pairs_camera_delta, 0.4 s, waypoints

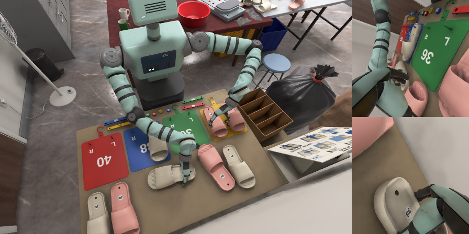R 32 298 868, -29 54 79, 17 84 -51, 81, tips 13 -9 104, 18 88 105, 4 86 105. L 239 30 896, 13 80 59, 94 -28 18, 81, tips 13 15 101, 18 -93 102, 4 -94 103. Base. Camera 1715, 0 -50 -86

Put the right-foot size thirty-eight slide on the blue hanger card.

R: position x=+0 y=-7 z=-13 rotation rx=-0.1 ry=-0.5 rz=-0.5 grip=-15 thumb thumb_x=+2 thumb_y=+50 thumb_z=-2 index index_x=-1 index_y=-33 index_z=+3 middle middle_x=+0 middle_y=-21 middle_z=-1 | L: position x=+0 y=+0 z=+0 rotation rx=-0.5 ry=+0.1 rz=-0.2 thumb thumb_x=+0 thumb_y=+0 thumb_z=+0 index index_x=+0 index_y=-1 index_z=+0 middle middle_x=+0 middle_y=-1 middle_z=-1 | base forward=+0 left=+0 turn_left=+0.0
